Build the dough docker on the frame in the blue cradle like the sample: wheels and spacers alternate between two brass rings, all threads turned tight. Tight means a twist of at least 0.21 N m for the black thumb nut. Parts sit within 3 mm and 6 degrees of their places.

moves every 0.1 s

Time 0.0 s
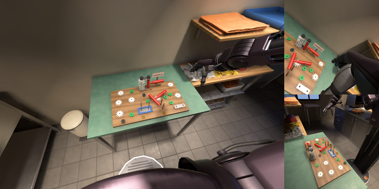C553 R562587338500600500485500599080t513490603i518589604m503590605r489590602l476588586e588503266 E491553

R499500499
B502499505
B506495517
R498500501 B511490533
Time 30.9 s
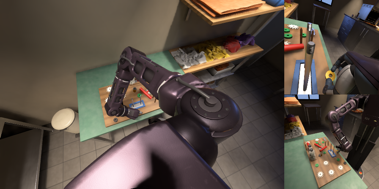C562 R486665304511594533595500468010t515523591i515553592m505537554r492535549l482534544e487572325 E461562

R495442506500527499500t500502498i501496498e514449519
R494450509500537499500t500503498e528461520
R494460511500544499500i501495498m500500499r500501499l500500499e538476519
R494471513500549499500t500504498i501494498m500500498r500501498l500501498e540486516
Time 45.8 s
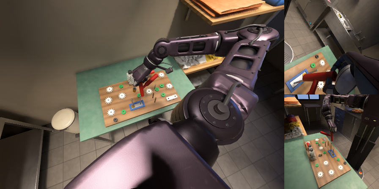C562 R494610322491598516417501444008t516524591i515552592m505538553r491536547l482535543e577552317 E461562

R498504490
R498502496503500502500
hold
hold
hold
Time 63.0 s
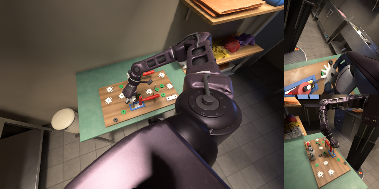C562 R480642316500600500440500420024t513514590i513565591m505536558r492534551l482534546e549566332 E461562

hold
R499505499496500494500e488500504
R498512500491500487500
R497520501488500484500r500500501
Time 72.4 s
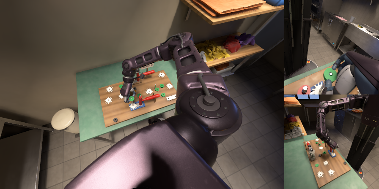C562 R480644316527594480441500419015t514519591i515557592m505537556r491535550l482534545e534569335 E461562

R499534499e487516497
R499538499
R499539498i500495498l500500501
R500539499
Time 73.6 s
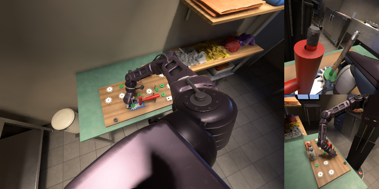C562 R480669316528594480441500419015t515519591i514557591m505537555r492535549l482534545e525584330 E461562

Rt500501500i500500501m500500499r500500499l500501499
Rt500498500i500502500l500500499
Rt499495500i499504499l500501499
Rt499490501i499511499m500500502r500500501l500500501
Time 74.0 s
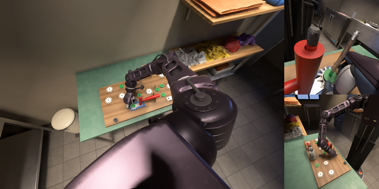C562 R480669316528594480441500419019t514517591i514560592m505537554r492535548l482534544e525584330 E461562

Rt499490501i499511500m500499505r500499504l500498502
Rt499495500m500500505r500499503l501498503
Ri500502500m500500505l501499503
R500499499r500500502l501499502
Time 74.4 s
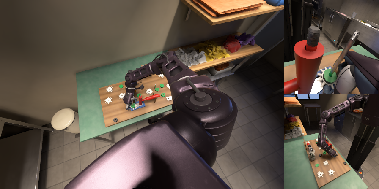C562 R480669316528594480441500419032t513508591i513570592m505537561r492534552l482533547e525584330 E461562

R500498499m500500502l500500501
R500495499m500500501r500500502l500500502
R500491499r500500502
R500485499e505488505
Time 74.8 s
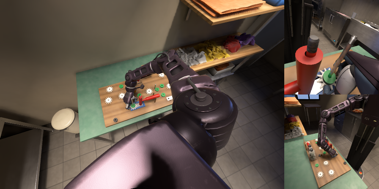C562 R480667316528594480441500419032t513508591i513570592m505537562r492534554l482532549e526583331 E461562

R500479499r500500501l500500501e508484506
R499472499e510480507
R500465499e512476508
R500456499500500500500
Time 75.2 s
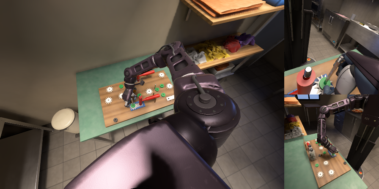C562 R480658316527594480441500419032t513508591i513570592m505537562r492534555l482532550e529576333 E461562

R501447500
R508445507501498502500
R520451519503494505500
R531465530505491508500
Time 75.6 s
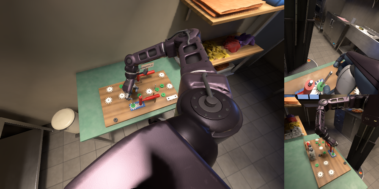C562 R485636321524596485445500417032t513508591i513570592m505537562r492534555l482532550e540564335 E461562

R538482538506488510500e535485493
R540500541506487511500e526493493
R540515541506487512500e520501493
R537529537505489511500e512509494
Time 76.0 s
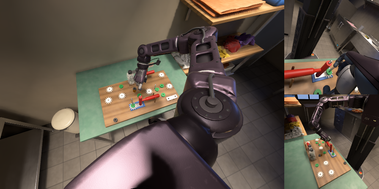C562 R500637337509599495459499409032t513508591i513570592m505537562r492534555l482532550e550561332 E461562

R532541532504491509500e500517497
R524548525504493507500
R516551517503494504500
R509547509502496502500
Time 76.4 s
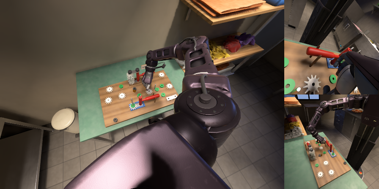C562 R509655346501600499468499405032t513508591i513570592m505537562r492534555l482532550e548569331 E461562

R505542504502498501500
R502533501
R501525500
R500516500
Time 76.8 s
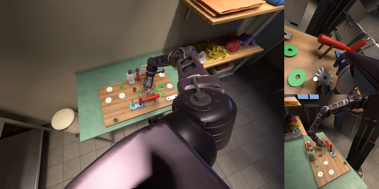C562 R510667347500600500469500405032t513508591i513570592m505537562r492534555l482532550e542579330 E461562

R499507499
hold
hold
hold
R500505499500501500500
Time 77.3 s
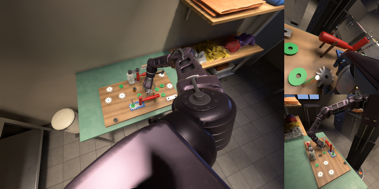C562 R510669347500600500469500405032t513508591i513570592m505537562r492534555l482532550e540580330 E461562

R499511499500502501500
R499513498
R499511498
R500508499
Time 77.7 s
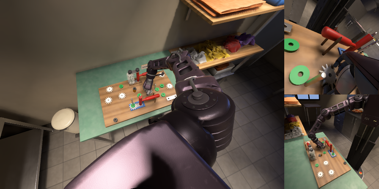C562 R509673347499600500467500406032t513508591i513570592m505537562r492534555l482532550e538584329 E461562

R500505499
R500502499
hold
hold
Rt501510499i501489500
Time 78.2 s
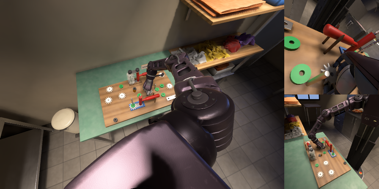C562 R510674347499600500467500406032t513508591i513570592m505537562r492534555l482532550e537585329 E461562

Rt500503500i500498500
Rt500502499i500498499m500500498r500500498l500501498
Rt500503499i500497499m500500497
Rr500500498
Rm500500497r500500498l500500498
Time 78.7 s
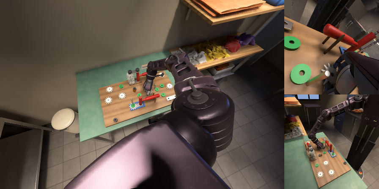C562 R510674347499600500467500406025t513513590i513565591m505537559r492534553l482533548e537585328 E461562

R499494499
R499485499e507486505
R498472498
R497458495500501500500
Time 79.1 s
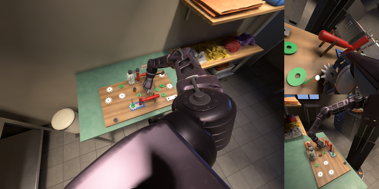C562 R509670347499600501467500406024t513514590i513564591m505537557r492534552l482533547e540580330 E461562

R493448490500503500500
R487443485499504500500
R480446478499506500500e524468500
R473452471499508500500
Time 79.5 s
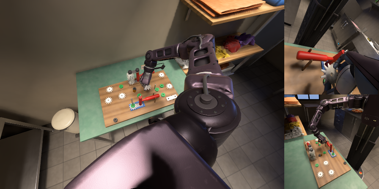C562 R503647341500600501461501408024t513514590i513564591m505537557r492534551l482533547e552567331 E461562

R467462464499510500500
R463472459499511500500
R460483458499511500500
R461493458499511500500e489499505
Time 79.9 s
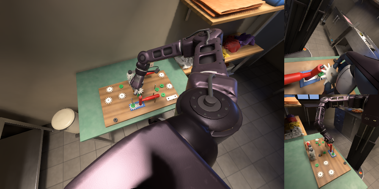C562 R489637326500600501448501414024t513514590i513564591m505537557r492534551l482533547e554562331 E461562

R466501464499510500500
R475506473500508501500
R484507483
hold
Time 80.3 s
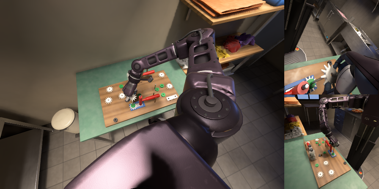C562 R481639316500600501441500419024t513514590i513564591m505537557r492534551l482533547e550563333 E461562

hold
hold
hold
R499502498
R499503498
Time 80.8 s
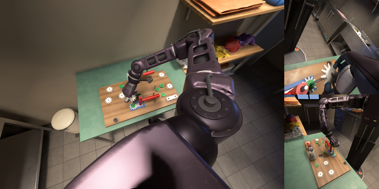C562 R480639316500600500441500419024t513514590i513564591m505537557r492534551l482533547e549563333 E461562

R499505498
R499505499
R500505499
R500505499
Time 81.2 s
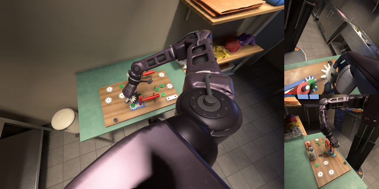C562 R480641316499600500441500419024t513514590i513564591m505537557r492534551l482533547e549564333 E461562

hold
hold
R499500499
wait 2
R499504499496500494500
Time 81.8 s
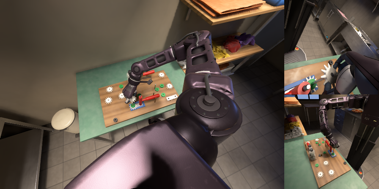C562 R480642316499600500441500419024t513514590i513564591m505537557r492534551l482533547e548565333 E461562

R499510499492500488500
R498517500489500485500i500499500m500500501
R498522500489500485500t500501500
R498527500490500486500r500500501l501500501
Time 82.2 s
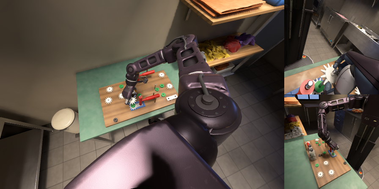C562 R480649316519597486441500419024t513514590i513564591m505537558r492534551l482533547e539569334 E461562

R499530499493500489500t500501500m500500501e471519499
R499534499496500494500e476521496
R499535499e483521494
R500532499i500499500
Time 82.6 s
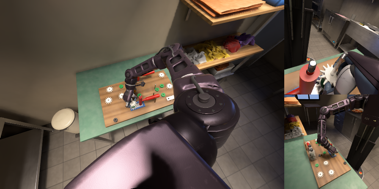C562 R480662316526594480441499419024t513514591i513564591m505537559r492534552l482533548e529578333 E461562

R500527499
R500516499
Rm500500501
hold
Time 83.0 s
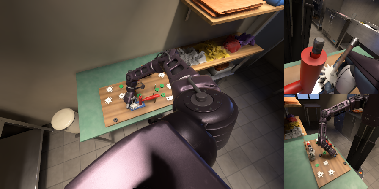C562 R481667316526595480441499419024t513514591i513564591m505537560r492534552l482533548e527582331 E461562

hold
Rr500500501
Rt500499500i500501500l500500501
Rt500497501i500504501m500500502r500500502
Rt499495501i499506501l500500501
Rm500500502r500500502l500500502
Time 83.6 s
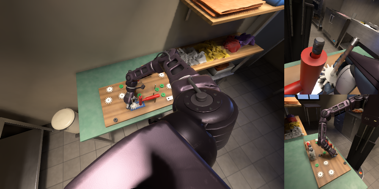C562 R481668315526595481441500419028t513511591i513568592m505537561r492534554l482533549e527582331 E461562

Rt500496500
Rt500498500
R499498499t501500500
R499496499t500501500
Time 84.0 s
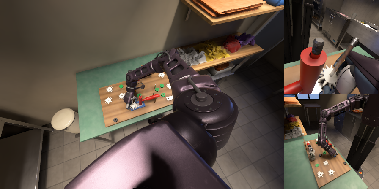C562 R480667315526595481441500419032t513508592i513570592m505537562r492534556l482533550e527582331 E461562

R500492499
R500488499
R500482499
R500476499
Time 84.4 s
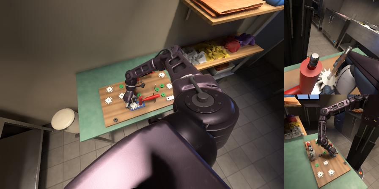C562 R481662316526595481441500419032t513509591i513570592m505537562r492534556l482533550e529580332 E461562

R500467499e511478507
R500459499e512473508
R504450501500502499500
R512446505500506499500
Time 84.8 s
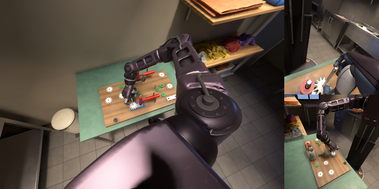C562 R482645316526595481440500420032t513509591i513570592m505537562r492534556l482533550e534569335 E461562

R527454512499512500500
R542466518499518500500
R552480522499522499500
R555490524499524499500
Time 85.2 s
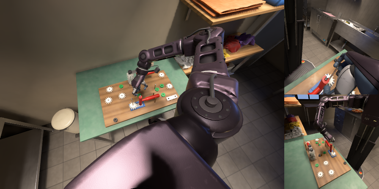C562 R495634322521595476425500434032t513509591i513570592m505537562r492534556l482533550e555561331 E461562

R556499525499524499500
R555506525499524499500
R554514524500523499500
R552523523500522499500
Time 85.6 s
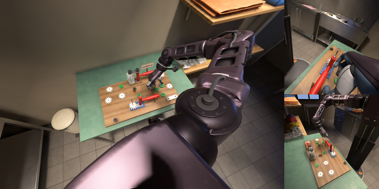C562 R519636333512594468406500465032t513509591i513570592m505537562r492534556l482533550e571558321 E461562

R546534521500520500500
R540543518500518500500e495511503
R530548514500513499500
R520548510501509499500
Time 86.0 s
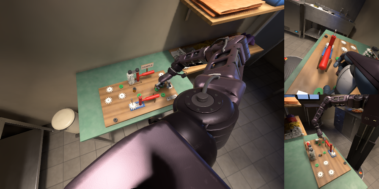C562 R533653340504594466401500486032t513509591i513570592m505537562r492534556l482533550e571562320 E461562

R511545505e482533505
R505538502501503500500e485534501
R502529499e489529498
R500521499e492522497
